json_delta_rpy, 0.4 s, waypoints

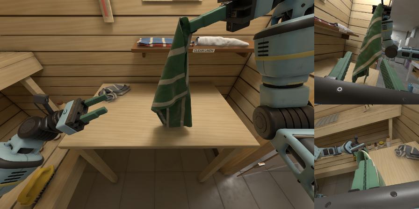R 525 -88 1237, 0 93 -36, 100 -1 -1, 2. L 474 178 1034, 30 -92 26, -95 -31 -1, 59. Base. Head 0 42. Camera 215 0 1263, 74 0 -67, 0 -100 0

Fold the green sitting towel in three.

{"right": {"position": {"x": 2.3, "y": 0.1, "z": 7.1}, "rotation": {"roll": -0.5, "pitch": 0.0, "yaw": -3.5}, "grip": 0.01}, "left": {"position": {"x": 0.2, "y": -0.3, "z": 0.2}}, "base": {"forward": 0.4, "left": 0.0, "turn_left": 0.0}, "head": {"pan": -0.1, "tilt": 0.0}}
